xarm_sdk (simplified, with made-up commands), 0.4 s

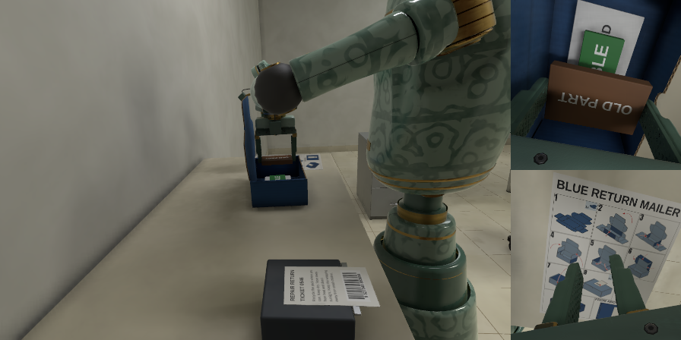R 485 -265 138, 0 0 -100, 49 -87 0, 28. L 409 7 106, 0 0 -100, -99 -16 0, 89. Base. Camera 270 866 349, 22 -93 -30, -97 -21 -7
right.set_servo_cartesian([485.0, -265.2, 138.5, 179.7, 0.0, 29.4])
right.set_gripper_position(217)
left.set_servo_cartesian([408.6, 7.0, 105.8, -179.7, 0.0, -80.5])
left.set_gripper_position(686)
base.move(0.0, 0.0, 0.0)

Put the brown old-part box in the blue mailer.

right.set_servo_cartesian([485.1, -265.2, 138.2, 179.8, 0.1, 29.4])
left.set_servo_cartesian([409.1, 7.7, 70.2, -179.7, 0.0, -80.5])
left.set_gripper_position(665)
